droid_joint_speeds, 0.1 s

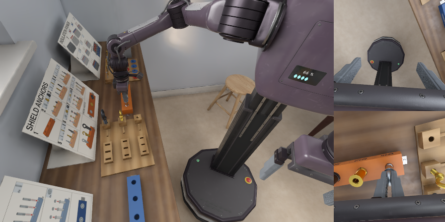R joints 111 135 -125 80 -69 -11 98, 61 -650 89, 0 1 -100, 87 49 0, 7. L joints 153 -1 -131 115 -27 43 -153, 375 -20 385, 0 0 -100, 0 -100 0, 110. Torso joints 821. Base. Camera 593 -226 730, -63 -22 -75, -39 92 5

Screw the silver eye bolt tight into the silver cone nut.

[-0.02, 0.01, 0.01, 0.06, 0.02, -0.05, 0.04, 1.00, 0.00, 0.00, 0.00, 0.00, 0.00, 0.00, 0.00, 0.00, 0.001, 0.000, 0.000, 0.00]
